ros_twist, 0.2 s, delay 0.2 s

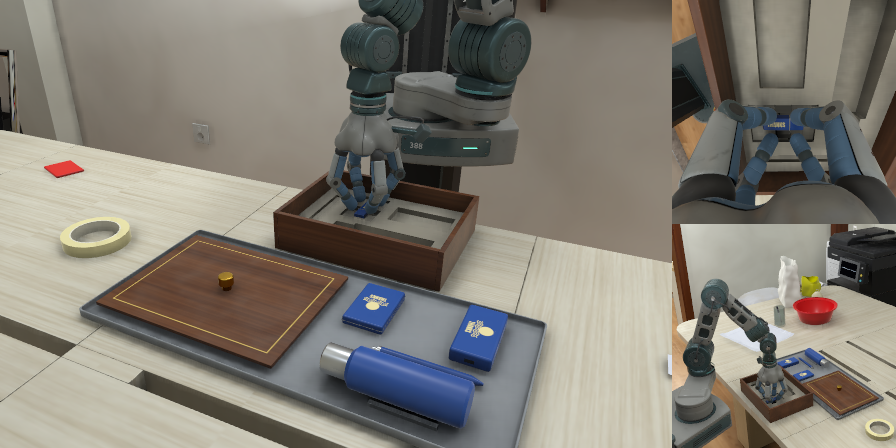R 382 -107 51, 2 1 -100, 43 -90 0, 32, tips 0 -26 157, 25 0 157, 0 25 157, -25 0 156. Base. Camera 1268 -64 465, -88 -9 -46, -11 99 1

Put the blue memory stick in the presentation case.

twist: {linear: {x: 0.000, y: 0.000, z: 0.000}, angular: {x: 0.00, y: 0.01, z: 0.00}}
gripper: {position: 0.038}
thumb: {thumb_x: 0.000, thumb_y: 0.000, thumb_z: 0.000}
index: {index_x: 0.000, index_y: 0.000, index_z: 0.000}
middle: {middle_x: 0.000, middle_y: 0.000, middle_z: 0.000}
ring: {ring_x: 0.000, ring_y: 0.000, ring_z: 0.000}
cmd_vel: {linear: {x: 0.000, y: 0.000}, angular: {z: 0.00}}
